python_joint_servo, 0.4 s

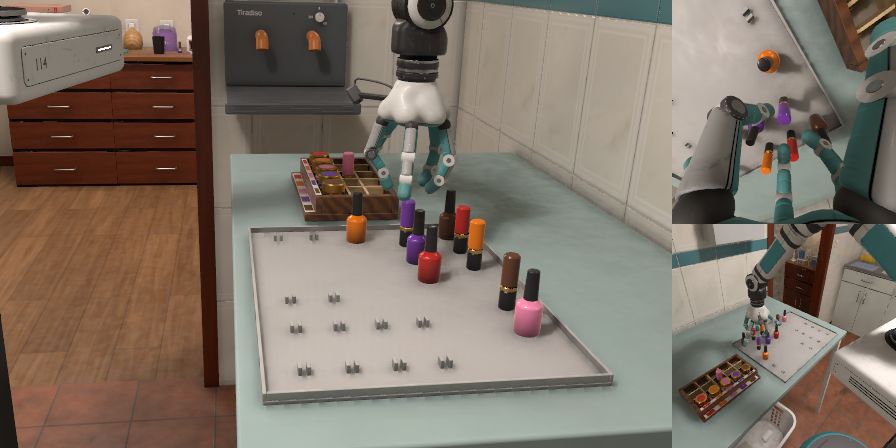R joints -19 46 94 1 39 5, 598 190 108, -1 0 -100, 97 23 0, 48, tips 0 -32 147, 113 -36 129, 19 25 147, -19 26 146, -113 -36 129. Torso joints 858. Base. Camera 569 -847 394, -7 94 -33, 100 9 3
arm.servo_j([-0.336, 0.811, 1.646, 0.009, 0.686, 0.095])
arm.gripper.move(0.048)
arm.move_thumb(0.000, -0.032, 0.147)
arm.move_index(0.113, -0.036, 0.129)
arm.move_middle(0.019, 0.025, 0.147)
arm.move_ring(-0.019, 0.026, 0.146)
arm.move_little(-0.113, -0.036, 0.129)
torso.move(0.858)
base.move(0.000, 0.000, 0.000)

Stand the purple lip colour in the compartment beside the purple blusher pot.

arm.servo_j([-0.333, 0.815, 1.642, 0.008, 0.687, 0.102])
arm.gripper.move(0.047)
arm.move_thumb(0.000, -0.032, 0.146)
arm.move_index(0.112, -0.036, 0.129)
arm.move_middle(0.019, 0.026, 0.146)
arm.move_little(-0.112, -0.037, 0.130)
